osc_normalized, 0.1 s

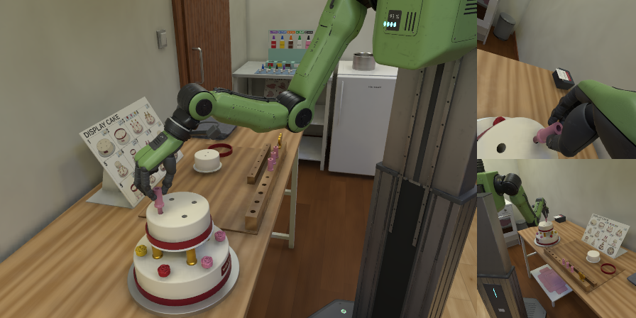R 616 -218 260, 4 -13 -99, 100 1 4, 11, tips 15 32 124, 23 59 125, 6 57 125, -10 43 56. Base. Camera 836 466 676, -49 -76 -44, -83 55 -3

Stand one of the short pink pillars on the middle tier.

[0.000, -0.001, -0.026, 0.000, 0.000, 0.000, 1.00, 0.000, 0.000, 0.000, 0.000, 0.000, 0.000, 0.000, 0.000, 0.000, 0.000, 0.000, 0.000, 0.000, 0.000, 0.000]
